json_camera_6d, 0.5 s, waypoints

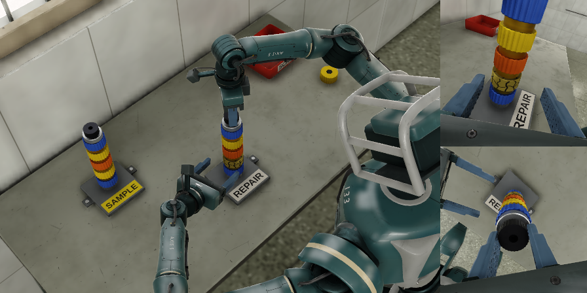R 28 -78 1478, 5 62 78, -14 -77 62, 37. L 2 60 1542, 53 -49 69, 84 39 -37, 76. Base. Camera 1375, -4 -62 -79
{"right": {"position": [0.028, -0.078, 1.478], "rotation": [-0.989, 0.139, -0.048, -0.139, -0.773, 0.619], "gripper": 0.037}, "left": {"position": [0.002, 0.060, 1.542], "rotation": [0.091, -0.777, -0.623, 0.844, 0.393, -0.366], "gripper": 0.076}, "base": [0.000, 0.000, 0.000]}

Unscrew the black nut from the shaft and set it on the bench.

{"right": {"position": [0.028, -0.078, 1.479], "rotation": [-0.994, 0.108, -0.024, -0.099, -0.778, 0.620], "gripper": 0.048}, "left": {"position": [0.002, 0.060, 1.542], "rotation": [0.088, -0.779, -0.621, 0.846, 0.388, -0.366], "gripper": 0.076}, "base": [0.000, 0.000, 0.000]}
